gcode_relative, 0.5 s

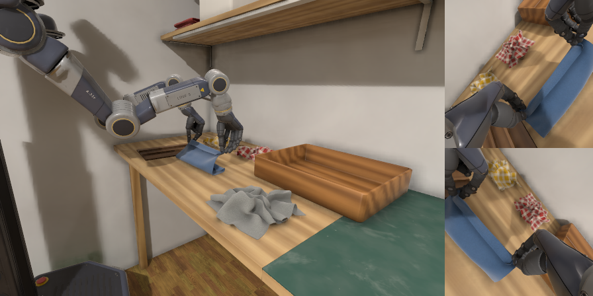R 600 -174 844, -22 -11 -97, 87 44 -24, 0, tips 14 43 124, 21 49 125, 4 50 125, -12 47 122, -28 49 109. L 558 32 838, -25 2 -97, -96 10 25, 0, tips 15 -37 126, 23 -51 125, 8 -50 127, -10 -43 56, -22 -42 51. Base. Camera 226 -893 1070, 44 86 -27, 89 -46 1

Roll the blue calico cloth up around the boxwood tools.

T1 G91 G1 X8.8 Y1.2 Z1.7 A-0.2 B0.7 C0.0 S0.0
T2 G91 G1 X8.8 Y1.1 Z1.6 A0.0 B0.6 C0.0 S0.4
